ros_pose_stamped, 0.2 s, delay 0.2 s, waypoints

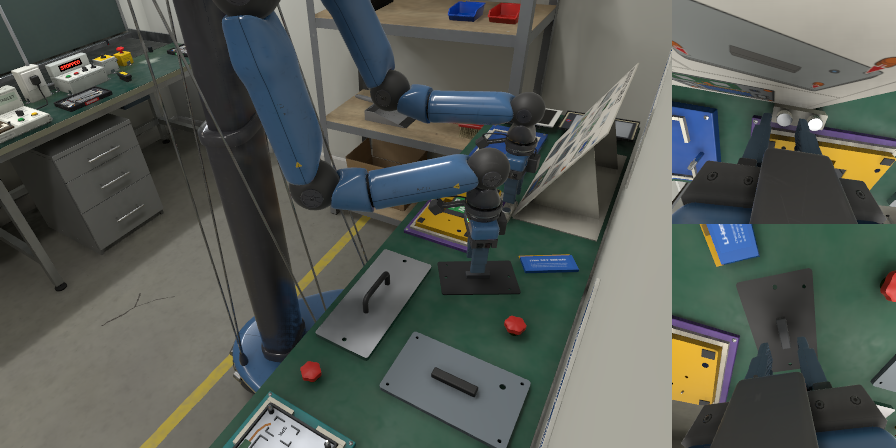R 453 -149 852, 0 0 -100, 18 -98 0, 36. L 536 117 846, 0 0 -100, -34 -94 0, 34. Base. Camera 400 -912 1537, -24 75 -61, 97 24 -9
right_pose: {position: {x: 0.4527, y: -0.1490, z: 0.8520}, orientation: {x: -0.996, y: -0.091, z: 0.000, w: 0.002}}
right_gripper: {position: 0.0361}
left_pose: {position: {x: 0.5362, y: 0.1174, z: 0.8459}, orientation: {x: 0.985, y: -0.171, z: 0.000, w: 0.000}}
left_gripper: {position: 0.0340}
base: {forward: 0.0000, left: 0.0000, turn_left: 0.000}

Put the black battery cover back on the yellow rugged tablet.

right_pose: {position: {x: 0.4525, y: -0.1503, z: 0.8255}, orientation: {x: -0.996, y: -0.085, z: 0.000, w: -0.002}}
right_gripper: {position: 0.0301}
left_pose: {position: {x: 0.5379, y: 0.1157, z: 0.8305}, orientation: {x: 0.985, y: -0.171, z: 0.000, w: 0.004}}
left_gripper: {position: 0.0280}
base: {forward: -0.0005, left: -0.0008, turn_left: 0.000}
